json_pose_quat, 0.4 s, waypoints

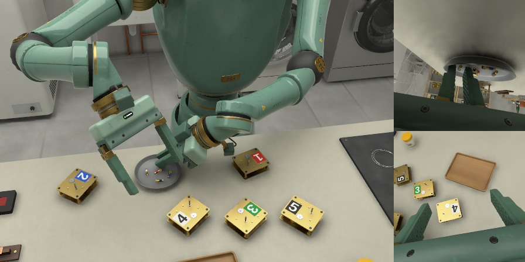R 618 -306 970, 58 35 -73, 51 -86 -1, 94. L 452 -268 819, -24 -71 -66, 94 -33 1, 13. Camera 1077 -355 1478, -71 19 -67, 26 97 0
{"right": {"position": [0.618, -0.306, 0.970], "rotation": [0.101, -0.898, -0.247, -0.351], "gripper": 0.094}, "left": {"position": [0.452, -0.268, 0.819], "rotation": [0.243, 0.743, 0.526, -0.335], "gripper": 0.013}}

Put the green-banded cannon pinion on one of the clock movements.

{"right": {"rotation": [0.095, -0.897, -0.249, -0.352]}, "left": {"position": [0.453, -0.268, 0.820], "rotation": [0.243, 0.743, 0.526, -0.334], "gripper": 0.000}}
